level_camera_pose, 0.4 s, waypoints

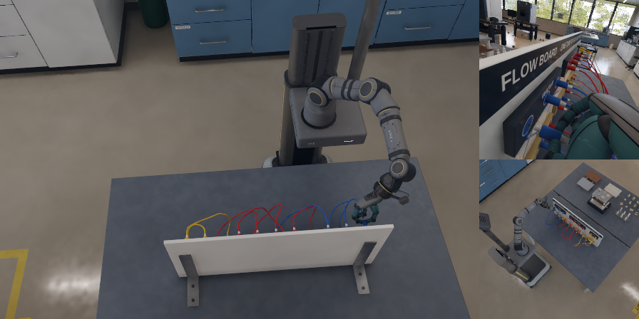R 359 1347 606, -1 84 -54, -100 -1 1, 3, tips 14 27 90, 16 47 92, 5 38 53. Base. Camera 1574, -3 84 54, 100 3 0
R590837401499584446400499501003t500500500i500500500m500500500 B500500500

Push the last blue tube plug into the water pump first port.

R590837399499584445400500502000t503515492i502486491m500500501
